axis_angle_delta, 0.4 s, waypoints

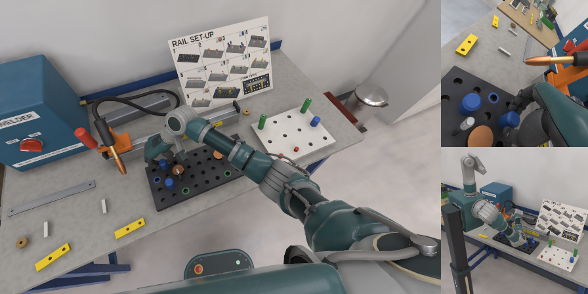R 466 143 54, 0 -1 -100, -8 100 -1, 25, tips 15 27 124, 24 67 125, 7 67 126, -10 43 56, -22 42 50. Base. Head -9 59. Camera 121 -11 701, 50 -8 -86, -15 -99 0

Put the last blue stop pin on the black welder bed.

position: 0.0 0.0 5.0; rotation: 0.39 0.31 -0.87 0.7; gripper: 3.9; thumb: 0.0 -0.7 0.0; index: 0.0 0.8 0.0; middle: 0.0 0.8 0.0; ring: 0.0 -0.1 0.4; little: 0.0 -0.1 0.3
base: 0.0 0.0 0.0
